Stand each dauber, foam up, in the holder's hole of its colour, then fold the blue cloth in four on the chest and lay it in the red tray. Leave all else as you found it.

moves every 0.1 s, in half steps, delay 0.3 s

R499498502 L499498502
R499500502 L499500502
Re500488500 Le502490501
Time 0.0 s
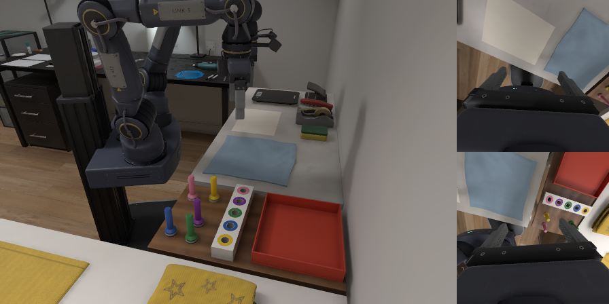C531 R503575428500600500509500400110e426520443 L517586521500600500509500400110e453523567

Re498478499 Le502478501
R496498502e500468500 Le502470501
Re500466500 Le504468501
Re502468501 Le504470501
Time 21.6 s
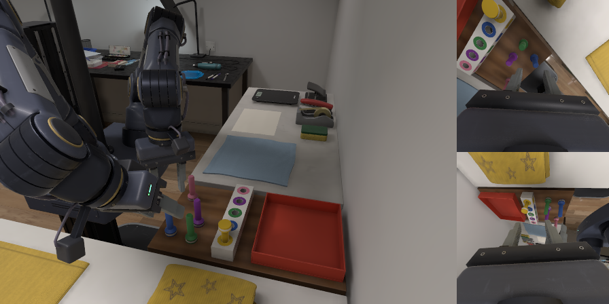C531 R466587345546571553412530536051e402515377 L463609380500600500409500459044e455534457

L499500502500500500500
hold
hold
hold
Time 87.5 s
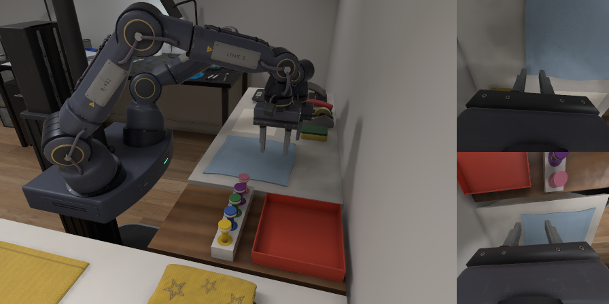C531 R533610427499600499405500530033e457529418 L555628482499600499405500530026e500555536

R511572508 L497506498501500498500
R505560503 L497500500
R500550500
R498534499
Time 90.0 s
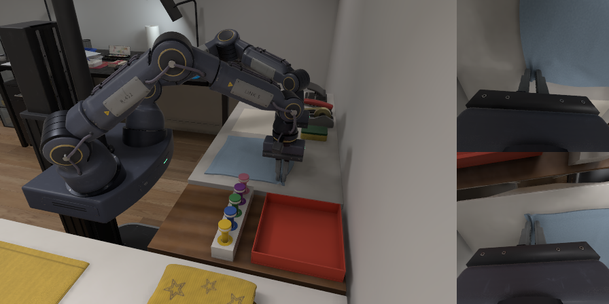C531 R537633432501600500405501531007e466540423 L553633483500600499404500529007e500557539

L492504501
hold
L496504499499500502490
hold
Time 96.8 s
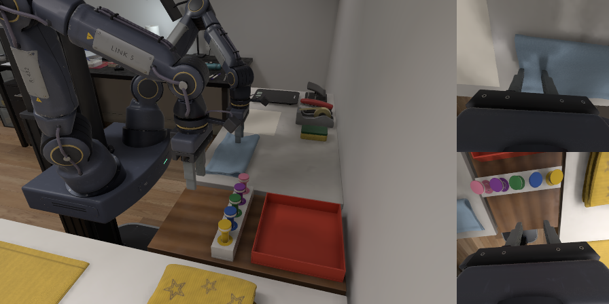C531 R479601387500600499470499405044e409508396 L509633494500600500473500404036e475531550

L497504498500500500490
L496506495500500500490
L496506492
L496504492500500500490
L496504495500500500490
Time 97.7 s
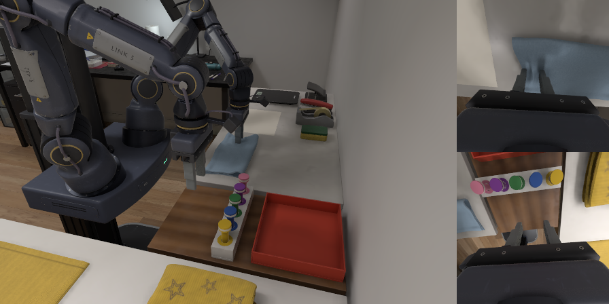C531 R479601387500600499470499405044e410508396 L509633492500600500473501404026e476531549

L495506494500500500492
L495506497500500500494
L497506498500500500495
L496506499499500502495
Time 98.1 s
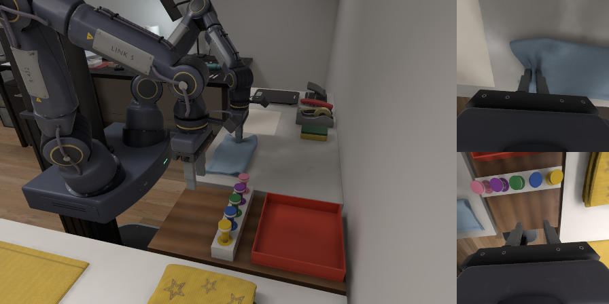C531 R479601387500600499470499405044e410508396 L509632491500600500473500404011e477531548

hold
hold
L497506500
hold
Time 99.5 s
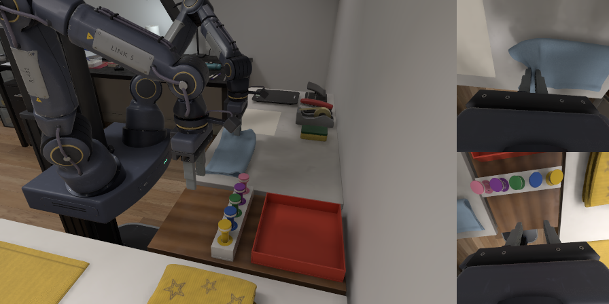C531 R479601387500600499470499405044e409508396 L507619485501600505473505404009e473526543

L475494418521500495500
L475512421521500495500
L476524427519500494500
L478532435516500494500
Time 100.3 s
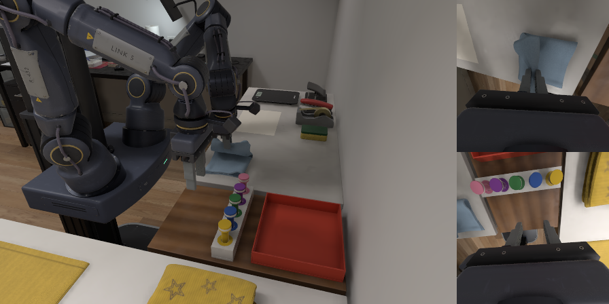C531 R479601387500600499470499405044e409508396 L497620455508595531475532409008e488533508

L494518488503500500500
hold
hold
hold
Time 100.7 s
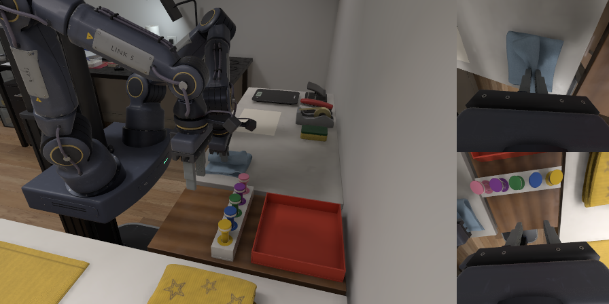C531 R479601387500600499470499405044e409508396 L496626449509593535475536410008e491537500

hold
hold
hold
L498496499
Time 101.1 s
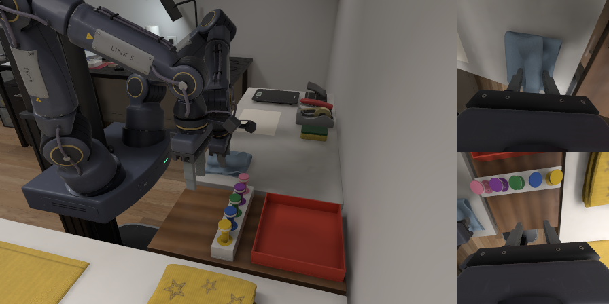C531 R479601387500600499470499405044e409508396 L496626449509593535475536410044e491537500

L495482489
L492462477
L491438474
R499500504 L493426485
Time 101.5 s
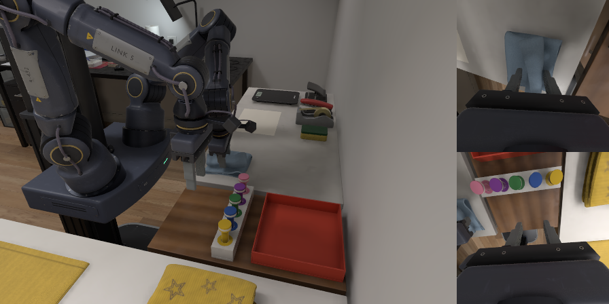C531 R479601387500600499470499405044e409508396 L496624448509593535475536410044e491537499

R506502526 L505430521494500501500e483472544
R512508553 L518448562489500502500
R520512578 L526466587485500504500
R523514592500498500500 L526480592485500504500
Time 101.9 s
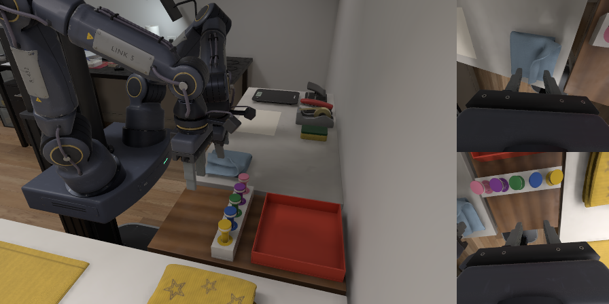C531 R480602390500600500470500405044e410508396 L496610448509594532475533409044e487532501

R526516602 L528488596485500504500
R527516603500498500506 L526488595485500504500e455480601
R527518607 L526488597485500504500
R527518607501498498500e544506556 L526488595485500504500
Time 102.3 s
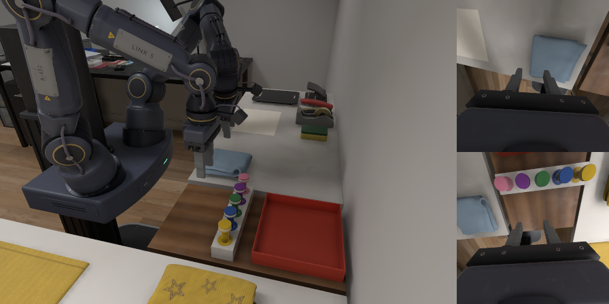C531 R486605409500600499471499404044e417508402 L502606467506598521474522406044e480525524

R527518607501498498500 L526488592487500505500
R528518606 L525488589487500505500
R528520606500498500500 L522490582487500505500
R528520606 L521490574488500504500
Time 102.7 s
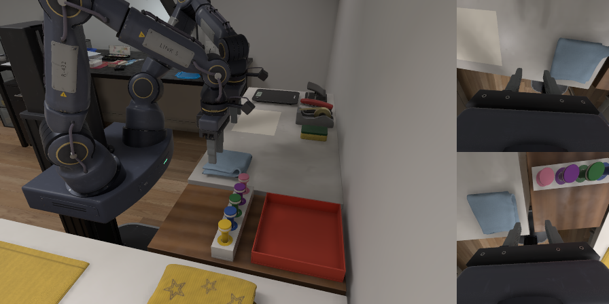C531 R491609429500600499472499404050e426509413 L507604485503599511473512404044e467521542

R525528596501498498500 L518490564489500502500
R521536581501498498500 L515492552492500501500
R514548559 L506494529
R509556539
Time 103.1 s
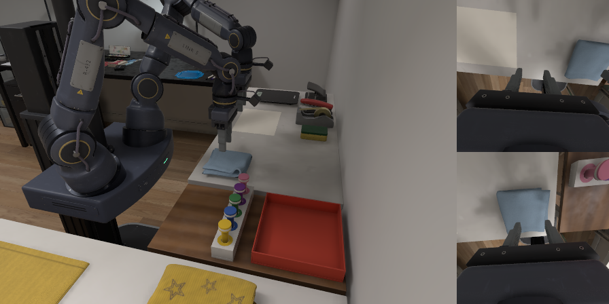C531 R498615453500600499473499404050e436514426 L512602502500600501473501404044e456518548

R503554517 L498498499
R499544504
R498526499
hold
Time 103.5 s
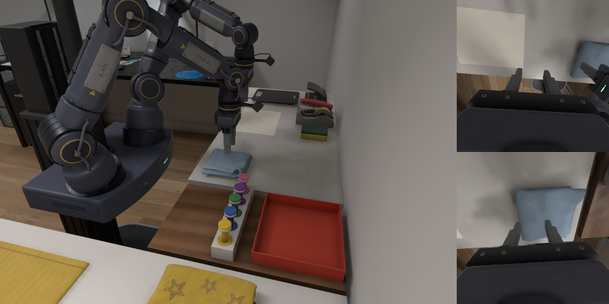C531 R500626460500600499474499404050e443519434 L513601505500600500473500404044e454517549

hold
hold
hold
R497500498
R497502490500504500500
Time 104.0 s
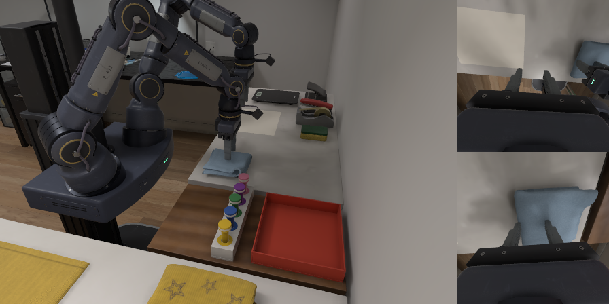C531 R500628460500600499474499404050e444521435 L513601505500600500473500404044e454517549

R497506483500506500500
R498516486
R497524493501502498500
R497520498
R497512498
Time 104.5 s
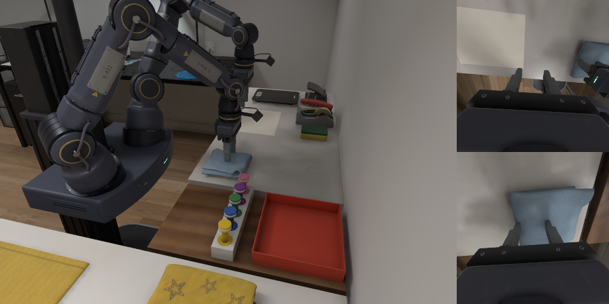C531 R500631458500600499471499404050e445521434 L513601505500600500473500404044e454517549

hold
R497508498499500502490
R496506495499500502490
R496508492500500500490
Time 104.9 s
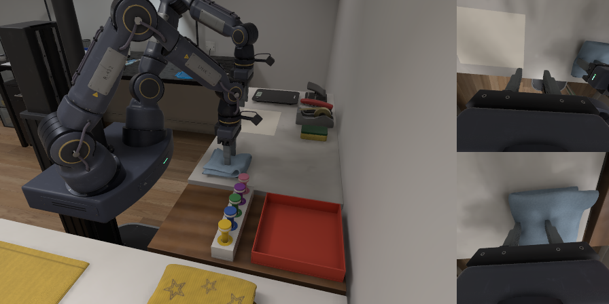C531 R500632458501600500471500404050e445521434 L513601505500600500473500404044e454517549

R494508491
R495506489
R494506491499500502490
R494508491499500502490
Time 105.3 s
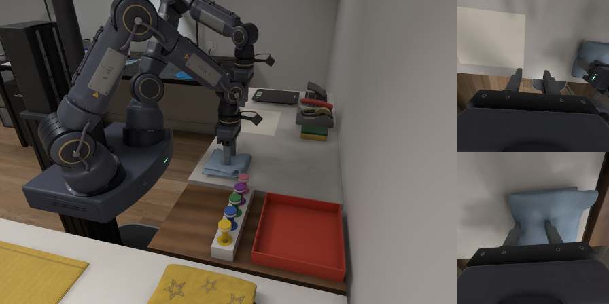C531 R500632457501600500470500404041e445521434 L513601505500600500473500404044e454517549

R495508489500500500490
R494506488
R494506488
R496506492499500502490
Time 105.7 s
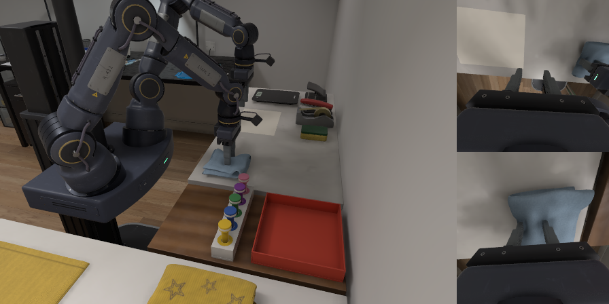C531 R499632456501600500471500404033e445521433 L513601505500600500473500404044e454517549

R494508491499500502490
R494508491500500500490
R495506494500500500490
R495508497500500500490
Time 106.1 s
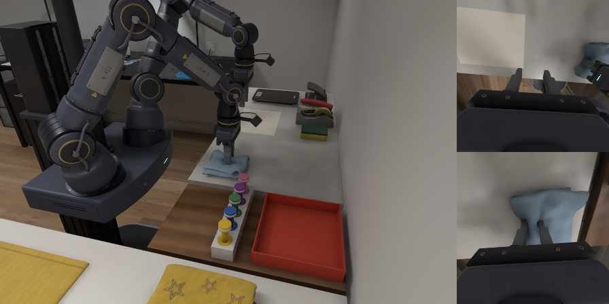C531 R499631455501600499471500404020e445521433 L513601505500600500473500404044e454517549

R495508497499500502490
R495508497499500502491
R497508498500500500491
R495508497500500500491
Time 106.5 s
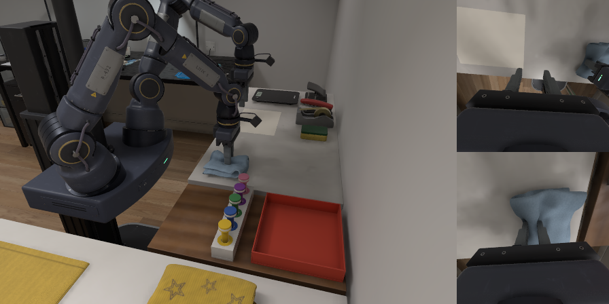C531 R499631455501600499471500404018e445520432 L513601505500600500473500404044e454517549

hold
hold
R498484496
R503460492
R510436490
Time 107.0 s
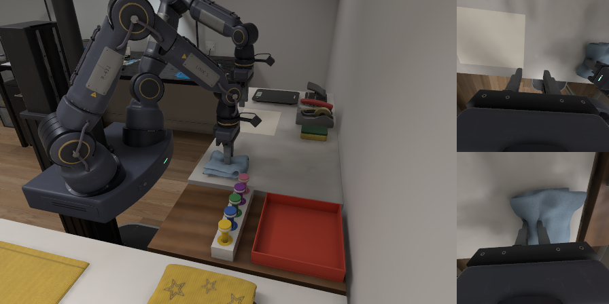C531 R499631455501600499471500404018e444520432 L513601505500600500473500404044e454517549

R519420487
R537420475
R555428461
R572446451502500501500
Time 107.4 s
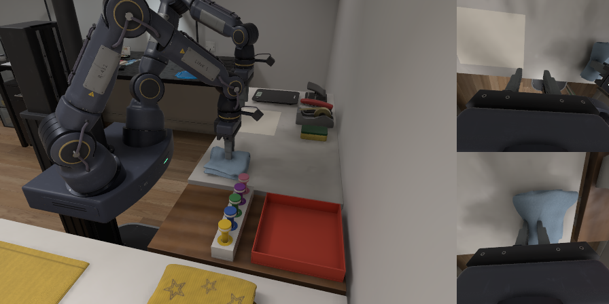C531 R500622453501600499471500404017e440517429 L513601505500600500473500404044e454517549

R581466445
R586482441
R586490441
R587492439
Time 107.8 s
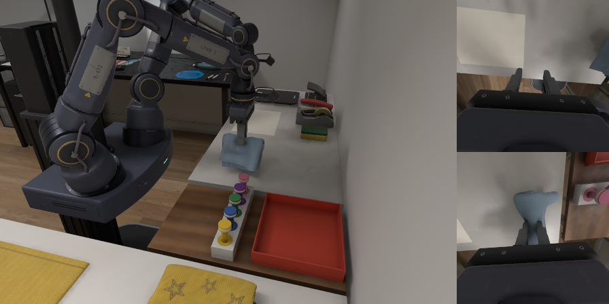C531 R513608445500600500471500404017e446520424 L513601505500600500473500404044e454517549

R585494435500498500500
R573494429
R560494415
R537494406
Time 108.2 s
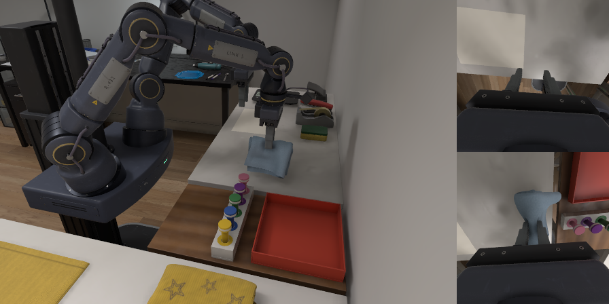C531 R534606431499600500471500404017e458530421 L513601505500600500473500404044e454517549

R517496397
R495496396
R483498390
R476498392500498500500
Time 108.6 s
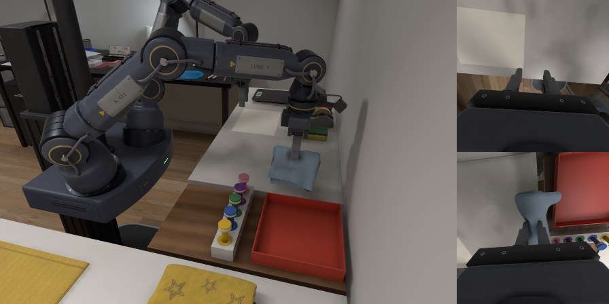C531 R543605414499600500472500404017e465539412 L513601505500600500473500404044e453517549

R477498395
R475498394
R475500397
R478500403
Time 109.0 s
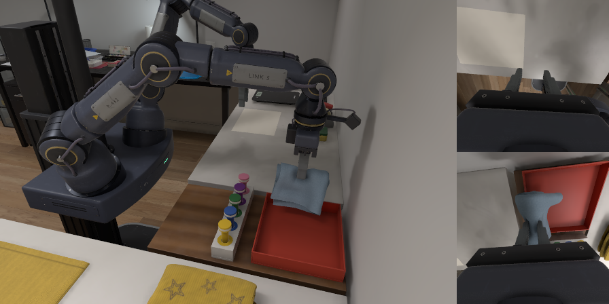C531 R540605389499600500472500404017e463538401 L513601505500600500473500404044e453517549

R481502416
R484508430
R487512446
R492508470
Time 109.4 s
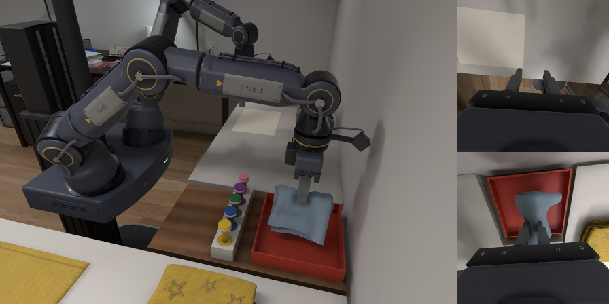C531 R536605371499600500472500404017e461539392 L513601505500600500473500404044e453517549

hold
hold
hold
hold
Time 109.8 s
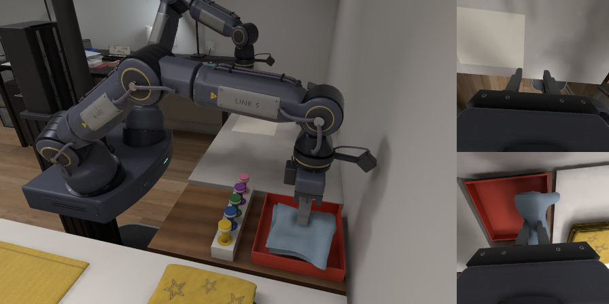C531 R534607361499600500472500404017e461541388 L513601505500600500473500404044e453517549

R500518510
R503536520
R507540532
R509532539
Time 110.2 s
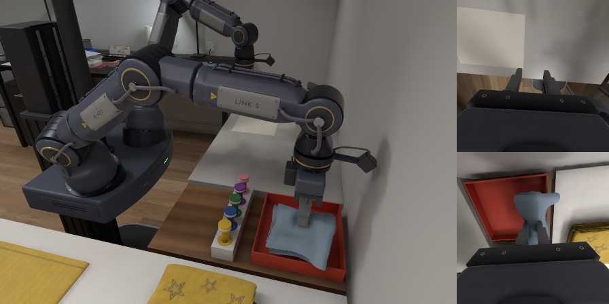C531 R534608361499600500472500404017e461541389 L513601505500600500473500404044e454517549

R510528544
R509530546
R510532541
R510534541
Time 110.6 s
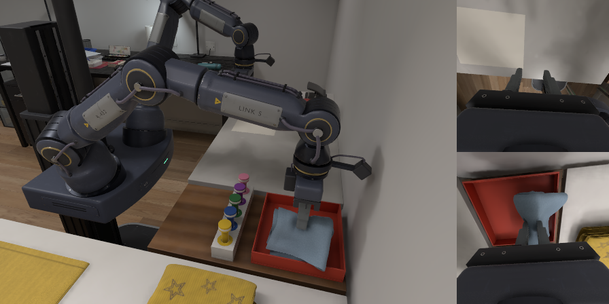C531 R536617370499600500472500404017e463542392 L513601505500600500473500404044e454517549

R508536537
R507536535
R506532529
R504528522
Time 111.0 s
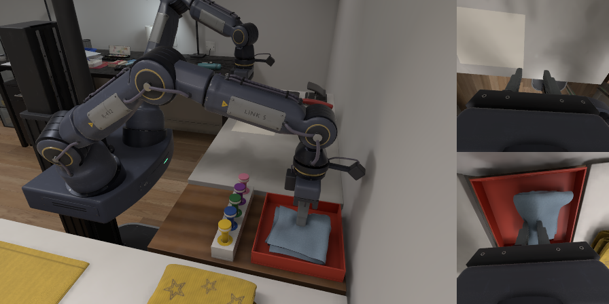C531 R538624378499600500472500404017e465544395 L513601505500600500473500404044e454517549

R501516513
hold
hold
hold
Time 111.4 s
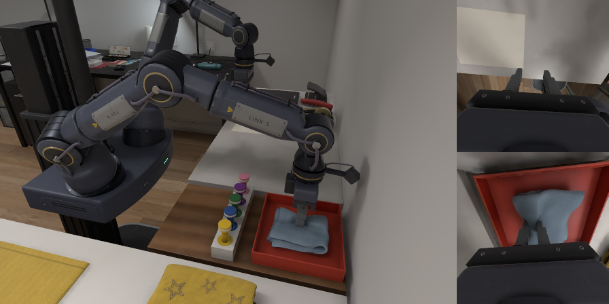C531 R540630383499600500472500404017e467546397 L513601505500600500473500404044e454517549

R498498499
hold
R497500500
hold
R497498500
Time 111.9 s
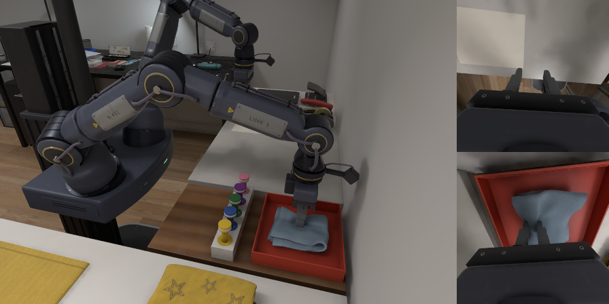C531 R540629383499600500472500404017e467546397 L513601505500600500473500404044e454517549

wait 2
R498500499
hold
R498500499500500500540
R497500500500500500540
R497500500500500500540
R498500499500500500540
R498500499500500500530
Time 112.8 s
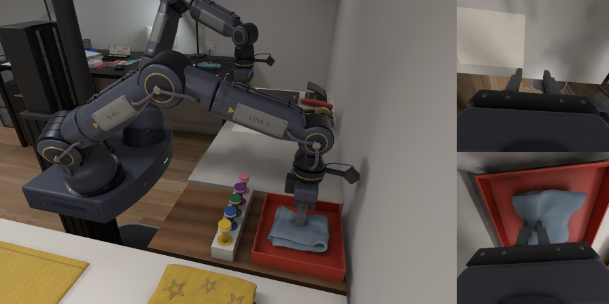C531 R540629383499600500472500404017e467546398 L513601505500600500473500404044e454517549

hold
hold
hold
R497490500
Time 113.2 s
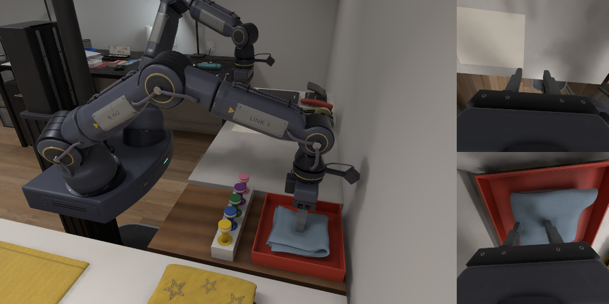C531 R540629383499600500472500404060e468546398 L513601505500600500473500404044e454517549

R497474500
R497454500
R497434500
R490420503
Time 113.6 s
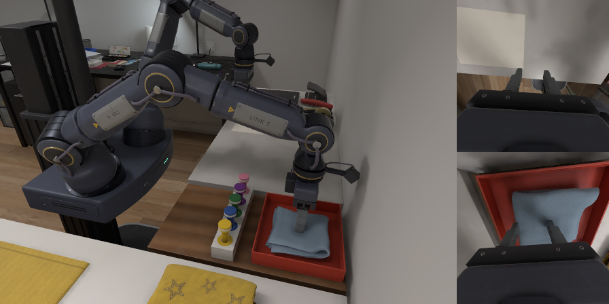C531 R540627383499600500472500404060e467545398 L513601505500600500473500404044e454517549

R481410506
R470410508
R457418511
R452434512
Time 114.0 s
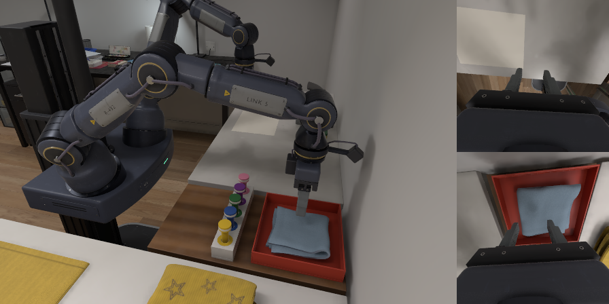C531 R538609384499600500472500404060e463539398 L513601505500600500473500404044e453517549

R451446514
R461464509
R477482505
hold
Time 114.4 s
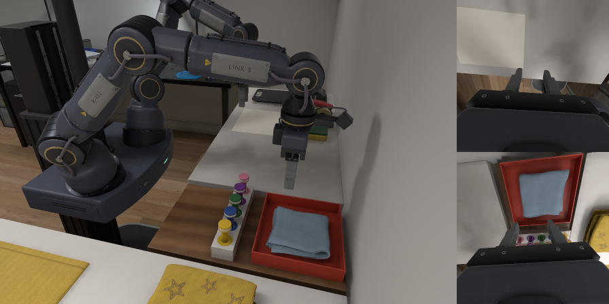C531 R528596387499600500472500404060e453528399 L513601505500600500473500404044e454517549

hold
hold
hold
hold
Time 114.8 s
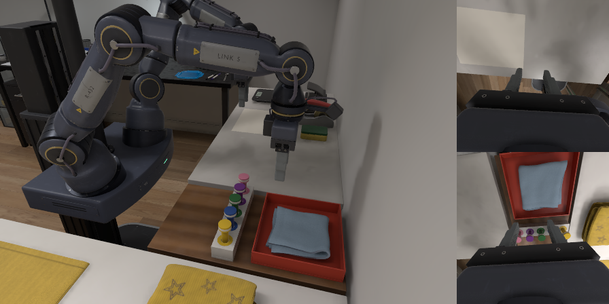C531 R527595387499600500472500404060e450525399 L513601505500600500473500404044e454517549

R498498499
hold
hold
hold
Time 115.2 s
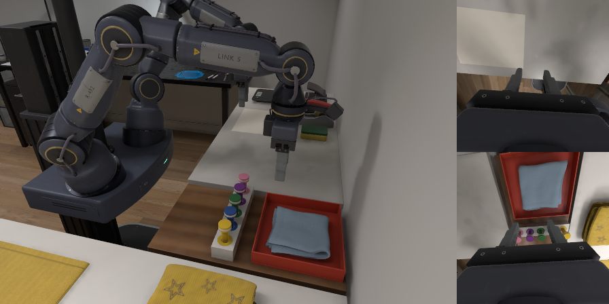C531 R527595387499600500472500404060e451525399 L513601505500600500473500404044e454517549

hold
hold
hold
hold
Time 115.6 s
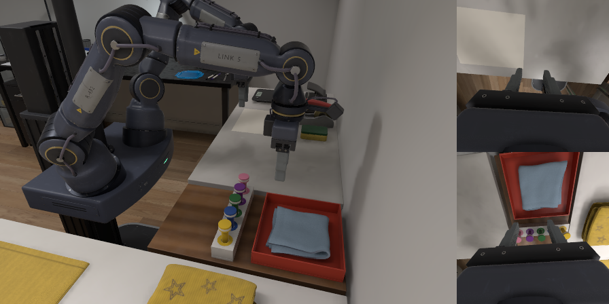C531 R527595387499600500472500404060e451526399 L513601505500600500473500404044e454517549

done
